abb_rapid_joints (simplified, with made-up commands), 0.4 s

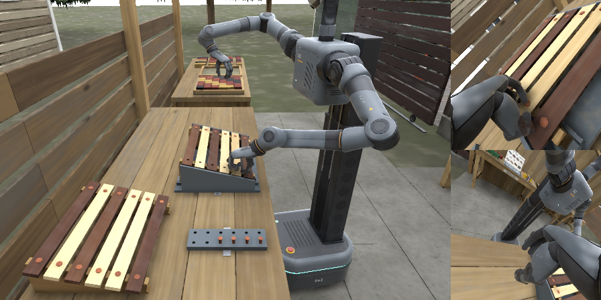R joints 101 98 -103 98 139 -104 -124, 416 -420 292, 0 1 -100, -77 64 0, 43, tips 17 17 124, 26 77 125, 6 76 125, -15 77 121. L joints -7 66 -31 126 21 -35 30, 474 235 60, 18 -1 -98, -86 47 -16, 8, tips 17 -28 108, 25 -61 105, 6 -44 75, -13 -40 67. Torso joints 708. Base. Camera 692 1239 702, -15 -87 -47, -99 17 -1
T_ROB_R: MoveAbsJ [100.5,98.0,-103.1,97.5,138.6,-104.0,-123.8], v10, fine, tool0;
T_ROB_R: g_MoveTo 42.7;
T_ROB_R: Set_thumb [16.7,17.3,123.8];
T_ROB_R: Set_index [26.2,76.6,124.6];
T_ROB_R: Set_middle [5.6,76.4,124.5];
T_ROB_R: Set_ring [-15.2,76.5,121.2];
T_ROB_L: MoveAbsJ [-7.4,66.0,-31.1,126.0,21.3,-35.0,30.2], v10, fine, tool0;
T_ROB_L: g_MoveTo 8.1;
T_ROB_L: Set_thumb [17.2,-27.9,107.8];
T_ROB_L: Set_index [25.4,-61.3,104.8];
T_ROB_L: Set_middle [5.6,-43.8,74.8];
T_ROB_L: Set_ring [-13.1,-40.1,66.6];
Set_torso [707.9];
Set_base [0.0,0.0,0.0];

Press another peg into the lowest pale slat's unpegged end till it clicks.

T_ROB_R: MoveAbsJ [100.5,97.7,-103.1,97.1,138.7,-104.1,-123.8], v10, fine, tool0;
T_ROB_R: Set_thumb [16.7,17.4,123.8];
T_ROB_R: Set_index [26.2,76.8,124.6];
T_ROB_R: Set_ring [-14.9,76.1,121.1];
T_ROB_L: MoveAbsJ [-7.7,67.0,-30.8,127.0,22.1,-36.0,30.5], v20, fine, tool0;
T_ROB_L: g_MoveTo 12.2;
T_ROB_L: Set_thumb [17.1,-27.9,107.8];
T_ROB_L: Set_index [25.9,-69.7,112.8];
T_ROB_L: Set_middle [5.6,-43.9,74.1];
T_ROB_L: Set_ring [-13.3,-40.1,66.7];
Set_torso [707.0];
